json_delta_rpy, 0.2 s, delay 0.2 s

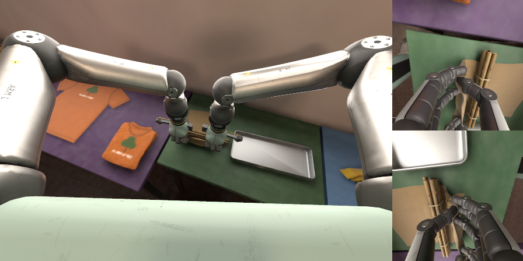R 420 -67 60, 0 1 -100, -96 27 0, 0, tips 0 -8 144, 23 -2 144, 0 8 147, -23 -4 145. L 450 76 57, 1 0 -100, 97 -26 1, 0, tips 0 6 144, 23 8 141, 0 -9 148, -23 5 144. Base. Camera 123 2 658, 53 1 -85, 3 -100 0

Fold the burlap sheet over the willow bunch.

{"right": {"position": {"x": 24.0, "y": -6.6, "z": -2.7}}, "left": {"position": {"x": 26.7, "y": -6.9, "z": -2.5}}}
